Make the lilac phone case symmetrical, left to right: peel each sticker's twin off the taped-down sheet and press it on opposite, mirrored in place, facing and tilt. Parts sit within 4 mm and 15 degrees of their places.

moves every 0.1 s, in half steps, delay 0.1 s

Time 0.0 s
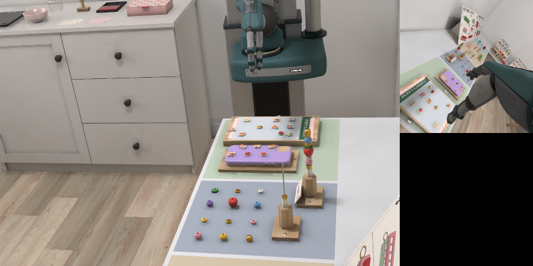C528 R522630586500600500490500401096t515488623i521606624m504606625e531563702

hold
Rm500498500
Ri498500500m500481499
Ri496500500m500456485
Ri495500500m501445462
Rm502459456
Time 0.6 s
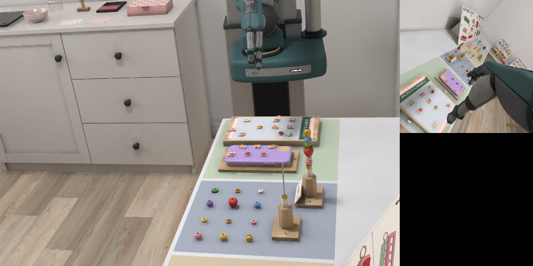C528 R522630586500600500490500401080t515488623i518606624m504561609e531563702

Ri498500500m502482469
Rm501496487
Rm500499494
Rt500501500i499499500m500500495
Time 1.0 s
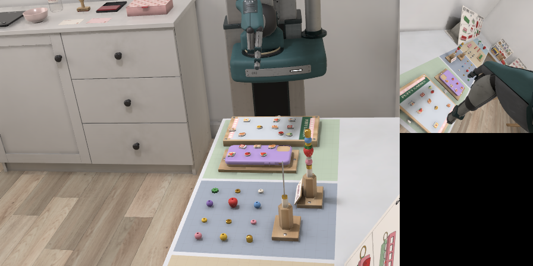C528 R522630586500600500490500401072t515488623i516605624m506544578e531563702

R503506499t500511501i499489501
R506516496t500514501
R508528490499500497500t500513499i500486496
R511536489499502497500t500511493i500487489
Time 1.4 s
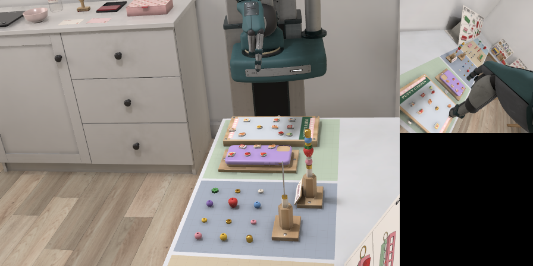C528 R523633585500600500490500401052t515501624i515592624m506544574e531563700

R512546487500504496500t500513485i501486483
R512554487500506494500t500511485i501489487
R511562489499508493500t501511489i502490493
R510566491497508492500t501512495i501490499
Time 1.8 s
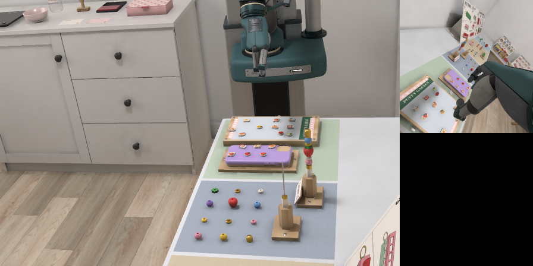C528 R525644582504600499486500401028t516516608i516575608m506544574e531564695

R507568492499508493500t501510498i501490500
R506568491499510493500t501509499i500495500
R504566495499510493500t500501500i500499499
R505562498499508493500t500500499i501495498m500500499
